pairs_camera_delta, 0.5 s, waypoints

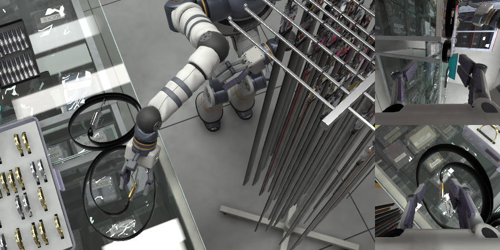R -146 169 1540, -20 79 57, -92 -36 18, 54. L 113 -136 1709, -83 55 10, -28 -25 -93, 91. Camera 1559, -1 -41 -91

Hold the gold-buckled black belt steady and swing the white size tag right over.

R: position x=-11 y=+7 z=+14 rotation rx=+0.1 ry=+0.4 rz=-0.2 grip=-14 | L: position x=+0 y=+0 z=+0
